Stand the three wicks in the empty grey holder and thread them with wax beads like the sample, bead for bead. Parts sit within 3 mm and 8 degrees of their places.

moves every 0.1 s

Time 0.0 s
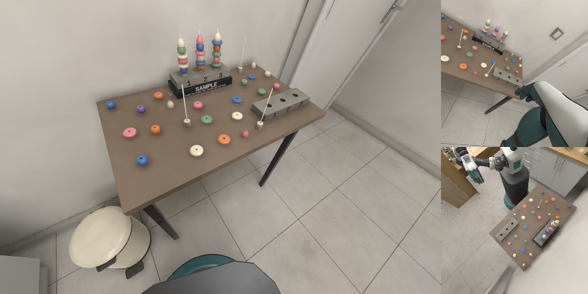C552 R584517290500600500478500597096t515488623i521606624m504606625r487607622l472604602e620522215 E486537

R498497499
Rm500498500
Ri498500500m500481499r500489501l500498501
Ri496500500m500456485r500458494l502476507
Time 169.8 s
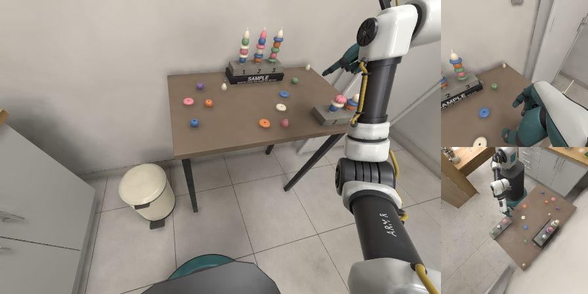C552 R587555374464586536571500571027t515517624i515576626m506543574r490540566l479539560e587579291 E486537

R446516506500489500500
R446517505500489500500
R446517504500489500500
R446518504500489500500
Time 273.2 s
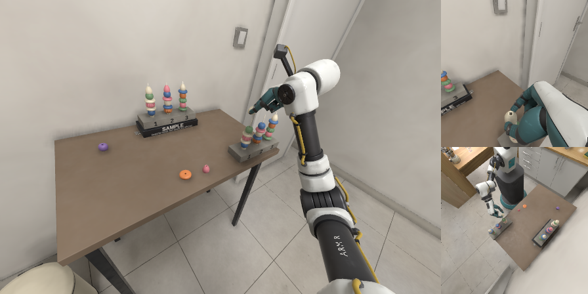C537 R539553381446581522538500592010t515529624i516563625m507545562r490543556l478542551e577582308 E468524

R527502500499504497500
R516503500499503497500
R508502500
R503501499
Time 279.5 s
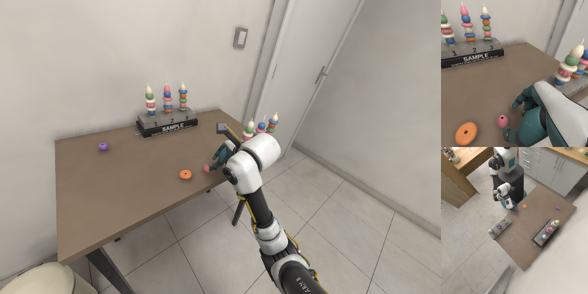C537 R507594353449585510519500598024t515520624i515573626m506543574r490541566l478539560e555620288 E468524

R486520502
R491517501
R495511500t501503500i500496499
R498506499t501507499i501492498m500500498r500500498l501500498
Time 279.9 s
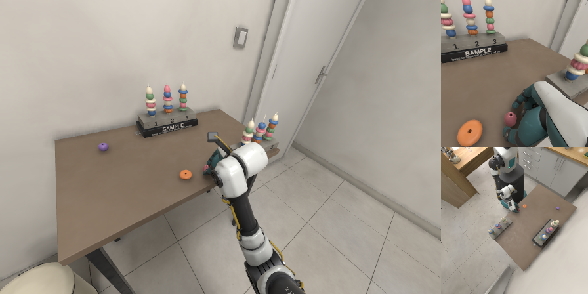C537 R502602354449586510519500598023t515520624i515573626m506543574r490541566l478539560e547625282 E468524

Rt501502500i500498500m501500500r500499500l501500500
R499499499t500505499i500495499m500500499r500500499l500500499
Rt499500500i499501500m500500501r500500501l500500501
Rt500505499i500496499m500500499r500500499l500500499
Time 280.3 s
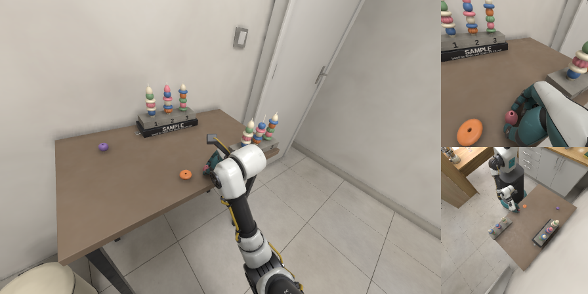C537 R502603354449586510519500598015t515525623i516567624m506543573r490540565l479539559e547625281 E468524

Rt500498501i500503501m500500501r500500501l500500501
Rt500502501i500499501
Rt500502501i500498501
Rt500504500i499496500
Rt500505500i500495500
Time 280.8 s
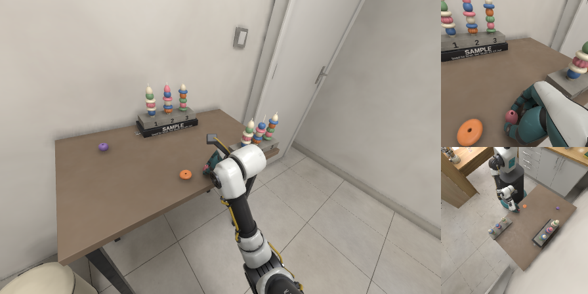C537 R502603354449586510519500598012t515528624i515567626m506543574r490540566l478539560e547625281 E468524

Rt500501500i500499500
Rt500505499i501495499m500501499r500500499l501500499
Rt500509497i501490497m500500497r500500497l501500497
Rt501511497i501488497
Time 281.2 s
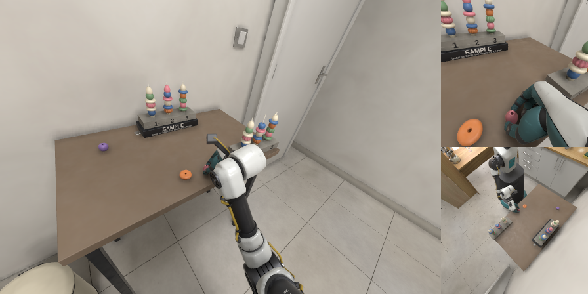C537 R502603354449586510519500598011t515529624i516566625m506544573r490540565l479539559e547625281 E468524

R500497499i501489497m500500497r500500497l501500497
R503490501t501512497i501489497m500500497r500500497l501500497
R508480505500501500500m500500497r500500497
R515470511500503500500i502489497m500500497r500500497l500500498
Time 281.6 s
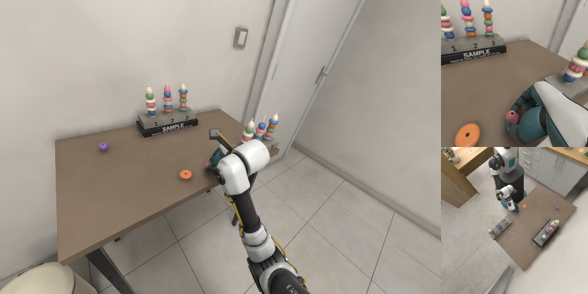C537 R504598356449586510520500598010t515529624i515565625m506543569r490540561l479539555e549623284 E468524

R521464515500504499500m500500497r500500497l500500498
R527460517500504499500
R530458517500505500500m500500497r500501497l500501498
R531455515500505500500
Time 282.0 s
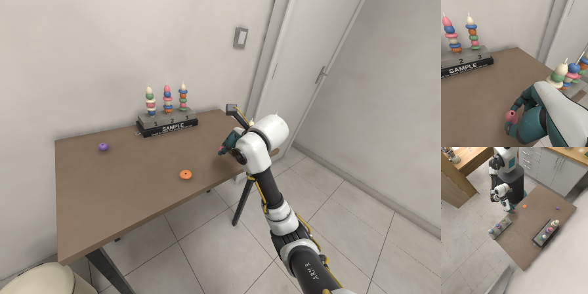C537 R514586362451586513525500597010t515529624i516565625m506543566r491540558l479539553e564610296 E468524

R531454513500505500500
R531454510500505499500m500501498r499501499l500501499
R533455509500505499500
R535457510501505499500
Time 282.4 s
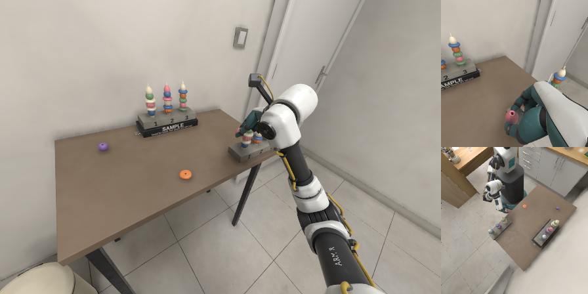C537 R526568366452586516531500595011t515529624i516565625m507544563r490541557l478541551e578592303 E468524

R537460512501506500500m500501499r500502499l500501499
R538467517500506500500
R538475523500507500500
R538484530500507500500
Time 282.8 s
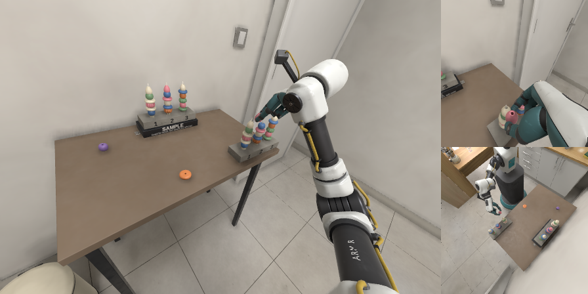C537 R543555375454587520540500592011t515529624i516565625m506545562r490543556l478542551e586579304 E468524

R537490534501507500500
R533496533501506501500
R528500529501505501500
R521501522501504500500
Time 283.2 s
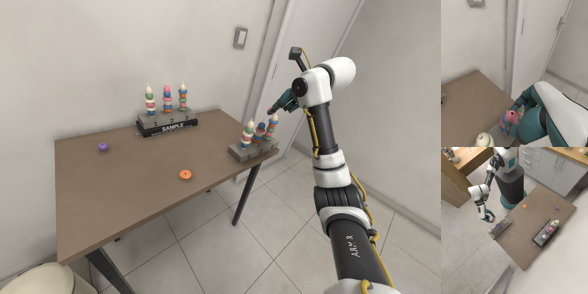C537 R556554388454586523547501588011t515529624i516565625m506545562r490543556l478542551e584577306 E468524

R514501515501503500500
R508500508
R504499503501502500500
hold
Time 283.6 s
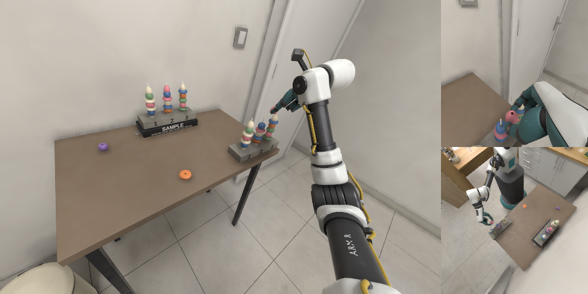C537 R560555391455586526549500587011t515529624i516565625m506545562r490543556l478542551e582577307 E468524

R500498499
hold
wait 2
R492499501
R485499503
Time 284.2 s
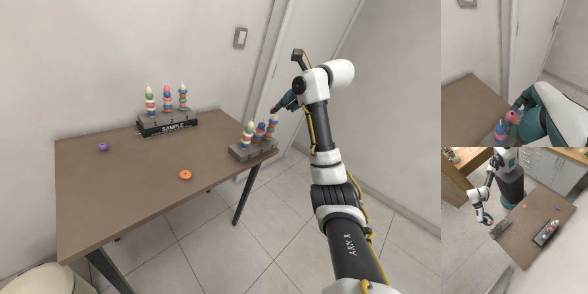C537 R559555392455586526550500587011t515529624i516565625m506545562r490543556l478542551e581577308 E468524

R482503504
R487506502
R494508500
R498508499
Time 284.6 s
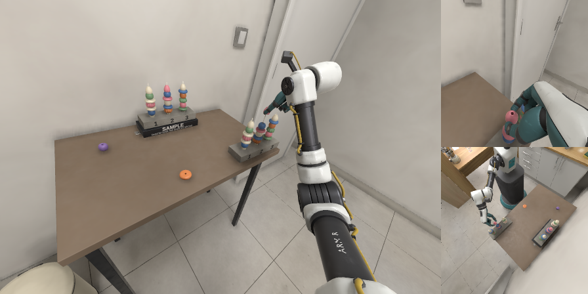C537 R554557393455586526550500587011t515529624i516565625m506545562r490543556l478542551e575580310 E468524

R500511499
R500515499
R500518499
R500517498
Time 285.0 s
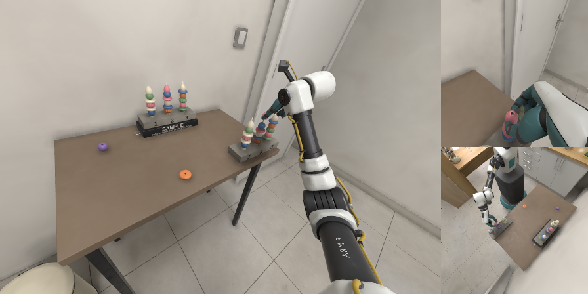C537 R554564394455586526550500587011t515529624i516565625m506545562r490543556l478542551e580582306 E468524

R500511498
R500505498
hold
R499499499
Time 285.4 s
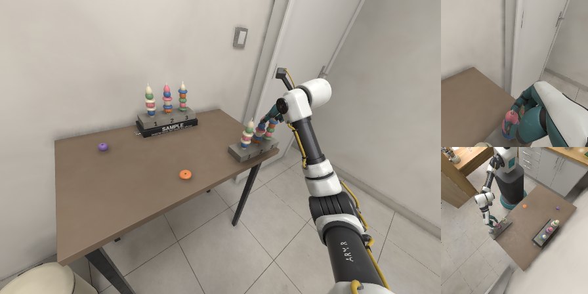C537 R554567394455586526550500587011t515529624i516565625m506545562r490543556l478542551e583583304 E468524

hold
hold
hold
Rt501506499i500494499
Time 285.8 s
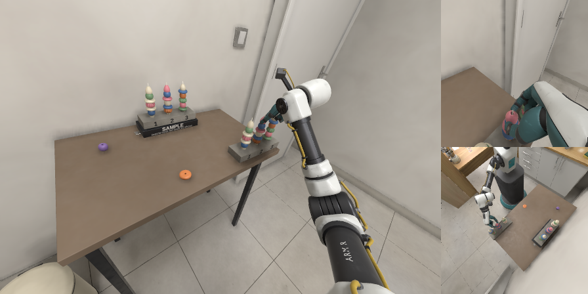C537 R554568394455586526550500587011t515529624i516565625m506545562r490543556l478542551e583583304 E468524

Rt501500500i500499500
Rt500498500i500502500
Rt500496500i501504500
hold
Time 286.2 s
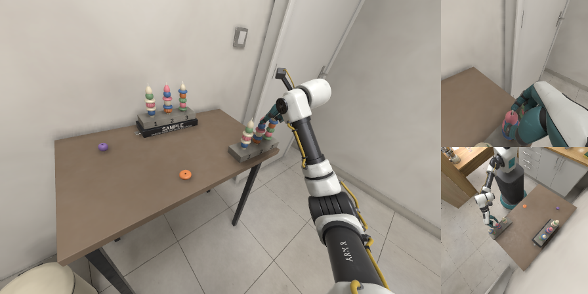C537 R554568394455586526550500587016t515526624i516568626m507545562r490543556l478542551e583583304 E468524

Rt500497500i500503500m500500501r500499501l500500501
Rm500499505r500498504l500499503
Rm500498507l501497504
R499492499t500497500i500502500m500498507r500499507l500499504
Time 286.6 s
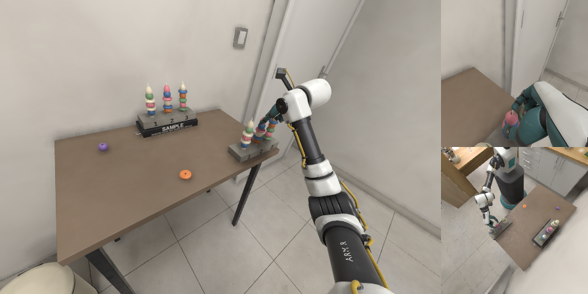C537 R554567394455586526550500587018t515524624i516570626m507544568r490541559l478540554e583583304 E468524

R499482500m500500506r500499505l500499502
R497469504t500493500i500507500m500500505r500500504l500500502
R496458508i499506500r500500502
R494452510r500500502l501500502
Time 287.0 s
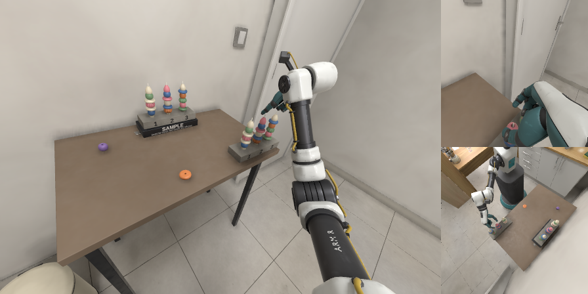C537 R553555396455585526549500587027t515517624i515577626m506543574r490541564l478539556e572580312 E468524

R495450511
R496456509l500500502
R497464506l500500502
R498476503
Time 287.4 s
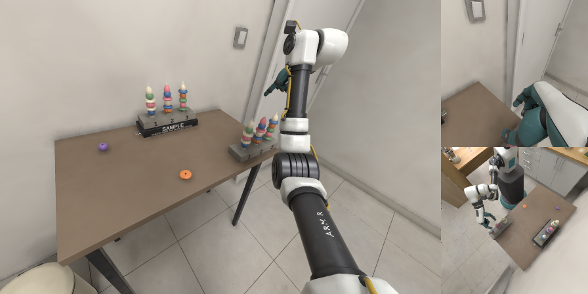C537 R552540400455586525549500587029t515516624i515577626m506543574r490540566l478539559e555565320 E468524

R498486501
R499494500
hold
hold
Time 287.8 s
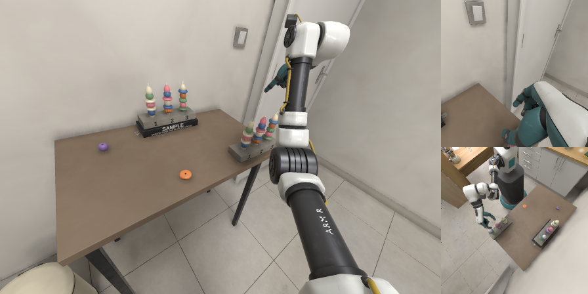C537 R552538401455586526550500587029t515516624i515577626m506543574r490540566l478539559e552562321 E468524

hold
hold
hold
hold
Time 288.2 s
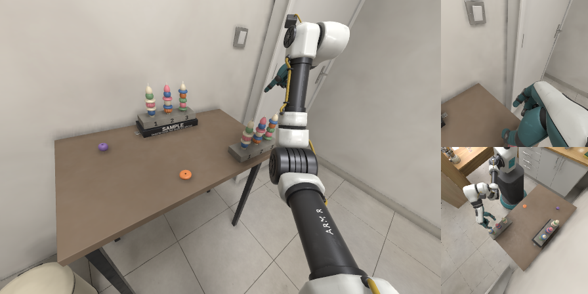C537 R552538401455586526550500587029t515516624i515577626m506543574r490540566l478539559e552562320 E468524

hold
hold
hold
hold
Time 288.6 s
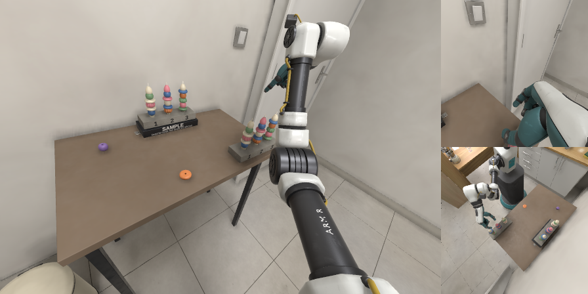C537 R552538401455586526550500587029t515516624i515577626m506543574r490540566l478539559e552562320 E468524

done
